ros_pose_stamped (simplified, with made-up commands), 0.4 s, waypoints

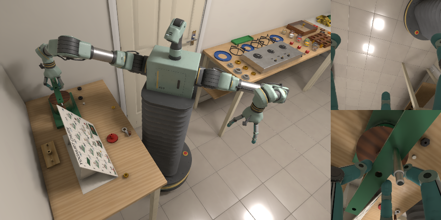R 181 -687 211, 6 1 -100, -70 71 -4, 29, tips 0 -32 147, 13 11 144, -16 10 143. L 241 440 286, 1 0 -100, 0 -100 0, 142, tips 0 82 147, 71 -41 147, -71 -41 147. Base. Camera 994 133 1113, -67 -11 -73, -23 97 7
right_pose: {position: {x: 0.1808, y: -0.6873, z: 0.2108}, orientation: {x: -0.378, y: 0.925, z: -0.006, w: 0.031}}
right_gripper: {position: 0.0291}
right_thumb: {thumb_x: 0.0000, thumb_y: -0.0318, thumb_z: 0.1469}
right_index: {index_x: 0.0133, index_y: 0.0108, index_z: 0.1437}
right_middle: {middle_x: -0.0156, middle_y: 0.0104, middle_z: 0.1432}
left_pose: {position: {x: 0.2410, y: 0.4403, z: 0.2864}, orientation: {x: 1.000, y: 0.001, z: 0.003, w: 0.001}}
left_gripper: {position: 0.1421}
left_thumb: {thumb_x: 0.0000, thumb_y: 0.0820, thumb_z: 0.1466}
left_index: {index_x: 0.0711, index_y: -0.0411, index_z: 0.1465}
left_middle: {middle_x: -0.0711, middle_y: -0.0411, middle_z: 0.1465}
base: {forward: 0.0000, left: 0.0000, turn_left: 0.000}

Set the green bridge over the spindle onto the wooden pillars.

right_pose: {position: {x: 0.1798, y: -0.6865, z: 0.2072}, orientation: {x: -0.382, y: 0.924, z: -0.013, w: 0.025}}
right_gripper: {position: 0.0137}
right_thumb: {thumb_x: 0.0000, thumb_y: -0.0154, thumb_z: 0.1408}
right_index: {index_x: 0.0142, index_y: -0.0003, index_z: 0.1416}
right_middle: {middle_x: -0.0181, middle_y: 0.0016, middle_z: 0.1419}
left_pose: {position: {x: 0.2410, y: 0.4405, z: 0.2863}, orientation: {x: 1.000, y: 0.001, z: 0.002, w: 0.001}}
base: {forward: 0.0001, left: 0.0000, turn_left: 0.000}
